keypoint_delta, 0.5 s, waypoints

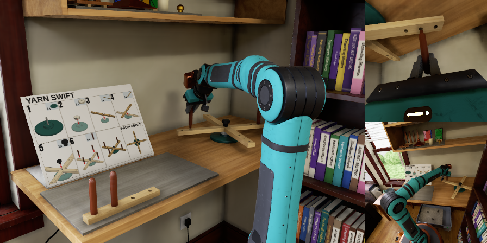R 39 336 1356, -31 74 60, -89 1 -46, 17. Camera 481, 0 28 96, 100 -2 0

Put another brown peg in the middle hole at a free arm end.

R501511501484501492515501507
